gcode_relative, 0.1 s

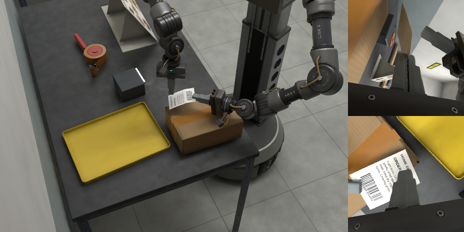R 573 26 199, 19 15 -97, 61 -80 0, 0. L 512 102 170, 34 -94 -11, 9 -8 99, 0. Base. Camera 1363 840 1397, -45 -46 -77, -70 72 -2

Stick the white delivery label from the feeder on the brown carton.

T2 G91 G1 X0.0 Y0.0 Z0.0 A0.0 B0.0 C0.0 S0.0
M100 (base) -1.0 0.0 2.9
